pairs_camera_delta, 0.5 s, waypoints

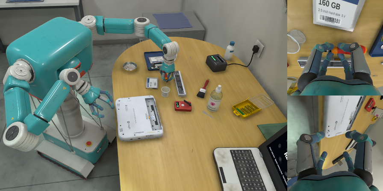R -167 55 1045, 62 61 49, 69 -12 -72, 70, tips 0 -42 123, 42 0 123, 0 42 123, -42 0 123. L 135 -103 1387, -4 68 73, -80 -46 38, 19, tips 0 18 123, 13 0 123, 0 -14 123, -18 0 123. Base. Camera 1674, 3 -72 -69

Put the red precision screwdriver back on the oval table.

R: position x=+0 y=-1 z=-1 rotation rx=-0.5 ry=+0.2 rz=-0.2 grip=+1 thumb thumb_x=+0 thumb_y=+0 thumb_z=+0 index index_x=+0 index_y=+0 index_z=+1 middle middle_x=+0 middle_y=+0 middle_z=+1 ring ring_x=+1 ring_y=+0 ring_z=+1 | L: position x=-1 y=+19 z=+18 rotation rx=+0.9 ry=+0.4 rz=+0.3 grip=-15 thumb thumb_x=+1 thumb_y=-9 thumb_z=-4 index index_x=-15 index_y=+1 index_z=-8 middle middle_x=+3 middle_y=+12 middle_z=-6 ring ring_x=+12 ring_y=+1 ring_z=-6 | base forward=+0 left=+0 turn_left=+0.0
